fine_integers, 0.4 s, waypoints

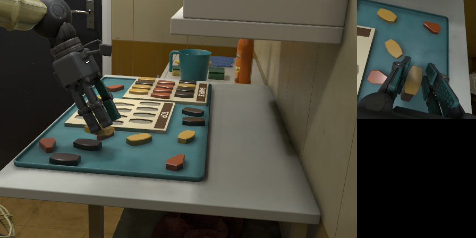R 757 -298 79, 49 -1 -87, -1 -100 0, 35. Camera 1108 -1147 390, -20 93 -32, 97 23 5
75683,-29773,7874,30332,-213,7973,3457

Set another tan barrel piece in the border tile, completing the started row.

67607,-16507,8001,30747,1717,7259,2664
